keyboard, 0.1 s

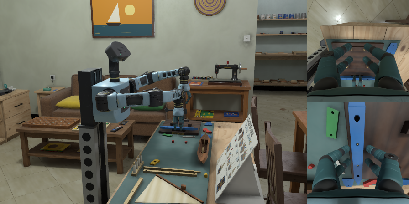R 153 633 1980, 1 100 1, 22 -1 98, 35, tips 19 -26 131, 19 26 131, -19 26 131, -19 -25 131. L 212 529 2252, 0 100 -1, 98 0 -20, 26, tips 19 21 131, 19 -21 132, -19 -20 131, -19 21 131. Base. Camera 687, 0 23 97, 100 2 0

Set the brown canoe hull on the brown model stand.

R> r5
